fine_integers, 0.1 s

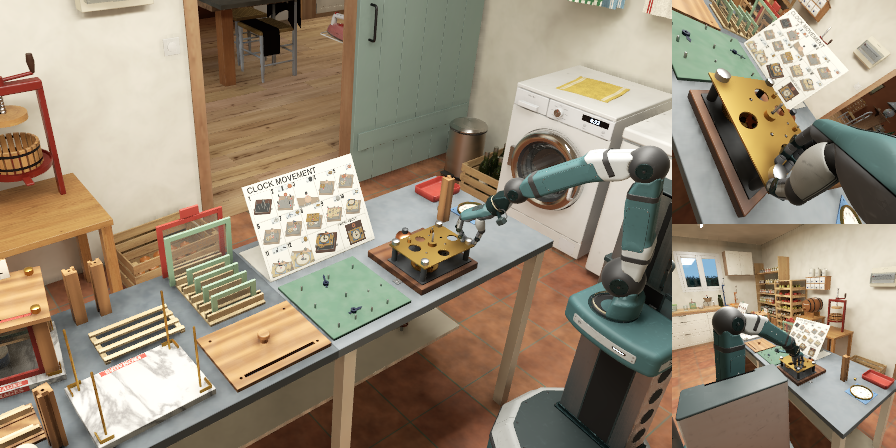R 262 -406 109, -3 -2 -100, 47 -88 0, 19, tips 15 29 124, 21 64 125, 4 63 126. Base. Camera 1505 780 1186, -45 -72 -53, -86 52 3
26174,-40581,10907,30349,7532,-602,1909,1505,2916,12442,2094,6352,12541,440,6298,12590,0,0,0

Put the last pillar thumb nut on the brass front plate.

26144,-40638,10764,30344,7501,-631,409,1610,3292,12366,2068,6044,12457,379,6026,12434,0,-1,-1
